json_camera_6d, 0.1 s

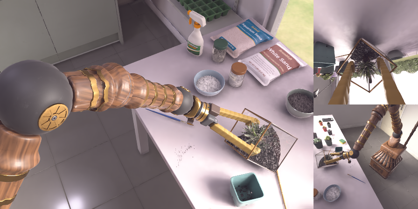R 354 117 1049, 87 40 27, 19 -80 57, 96. Camera 1029, -2 -60 -80
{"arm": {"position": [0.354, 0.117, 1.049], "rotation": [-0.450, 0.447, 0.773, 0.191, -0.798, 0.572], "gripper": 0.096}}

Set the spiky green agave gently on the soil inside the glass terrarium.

{"arm": {"position": [0.355, 0.116, 1.049], "rotation": [-0.481, 0.430, 0.764, 0.191, -0.799, 0.570], "gripper": 0.091}}
